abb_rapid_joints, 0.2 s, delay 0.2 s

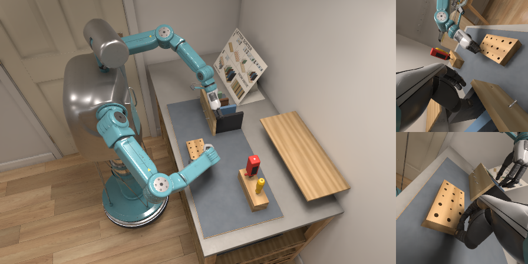R joints 51 64 -64 99 100 -49 -51, 444 -260 45, 1 5 -100, 34 94 5, 0, tips 18 37 106, 19 53 108, 7 45 66. L joints 107 6 -117 74 116 -29 -41, 554 -77 162, 32 0 -95, 2 100 1, 36, tips 15 -22 124, 21 -72 125, 4 -73 125. Torso joints 325. Base. Camera 198 -1000 1219, 16 61 -78, 97 -26 0
T_ROB_R: MoveAbsJ [51.3,63.5,-64.0,99.2,99.9,-49.0,-51.2], vmax, fine, tool0;
T_ROB_R: g_MoveTo 0.0;
T_ROB_R: Set_thumb [17.7,37.0,106.0];
T_ROB_R: Set_index [18.9,53.2,108.1];
T_ROB_R: Set_middle [6.7,44.5,65.5];
T_ROB_L: MoveAbsJ [106.7,5.7,-117.1,73.6,116.4,-28.6,-41.2], vmax, fine, tool0;
T_ROB_L: g_MoveTo 35.8;
T_ROB_L: Set_thumb [14.8,-21.7,124.1];
T_ROB_L: Set_index [21.3,-72.4,125.3];
T_ROB_L: Set_middle [4.4,-72.7,125.5];
Set_torso [325.4];
Set_base [0.0,0.0,0.0];

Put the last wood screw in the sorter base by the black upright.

T_ROB_R: MoveAbsJ [52.6,64.7,-63.1,101.1,100.1,-50.5,-49.4], vmax, fine, tool0;
T_ROB_R: g_MoveTo 0.5;
T_ROB_R: Set_thumb [17.8,38.2,104.9];
T_ROB_R: Set_index [18.9,51.9,107.0];
T_ROB_R: Set_middle [6.7,43.8,66.9];
T_ROB_L: g_MoveTo 36.2;
T_ROB_L: Set_thumb [15.0,-21.8,124.1];
T_ROB_L: Set_index [21.3,-72.7,124.8];
Set_base [-0.1,0.0,0.0];
